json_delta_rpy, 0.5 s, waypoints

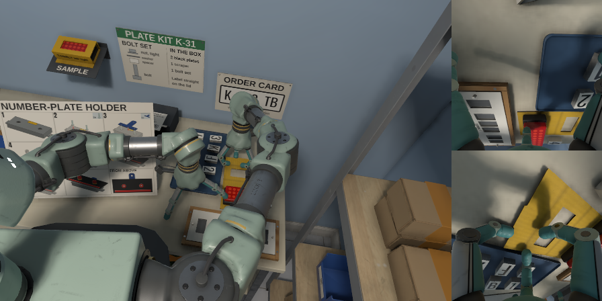R 582 -329 9, -21 2 -98, -97 11 21, 44, tips 0 -31 134, 26 15 132, -26 14 133. L 435 -179 22, 0 -5 -100, 92 39 -2, 142, tips 0 109 127, 94 -55 130, -96 -55 128. Base. Camera -55 -214 800, 66 -8 -75, -1 -100 9

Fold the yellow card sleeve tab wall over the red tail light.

{"right": {"position": {"x": -10.8, "y": 1.2, "z": 40.1}, "rotation": {"roll": 0.0, "pitch": 0.2, "yaw": 0.0}, "grip": 0.30, "thumb": {"thumb_x": 0.0, "thumb_y": 2.4, "thumb_z": -1.8}, "index": {"index_x": 0.2, "index_y": 0.2, "index_z": 0.1}, "middle": {"middle_x": -0.3, "middle_y": 0.1, "middle_z": 0.1}}, "left": {"position": {"x": 0.5, "y": 3.7, "z": -5.8}, "rotation": {"roll": 2.6, "pitch": -0.1, "yaw": 0.5}, "thumb": {"thumb_x": 0.0, "thumb_y": 0.6, "thumb_z": -0.6}, "index": {"index_x": 1.5, "index_y": -0.9, "index_z": -1.7}, "middle": {"middle_x": 5.9, "middle_y": 4.2, "middle_z": 5.0}}}
